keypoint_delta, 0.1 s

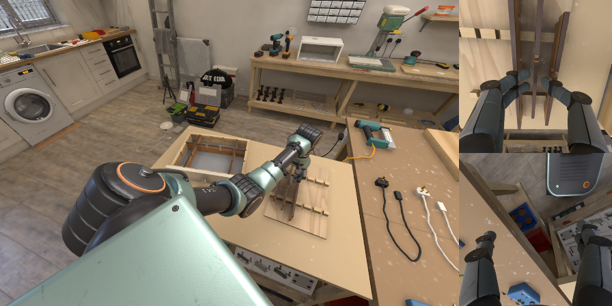R 312 660 -159, 6 100 -4, -66 7 75, 126, tips 0 -75 146, 12 74 147, -12 74 147. L 272 621 465, -1 100 -1, -92 0 39, 16, tips 0 17 145, 12 -16 146, -12 -16 146. Base. Head 49 45. Camera 721, 0 71 70, 100 0 0

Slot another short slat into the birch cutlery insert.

R500500500 L500503500496499503505499499t500500500i500501500m500500500 B500500500
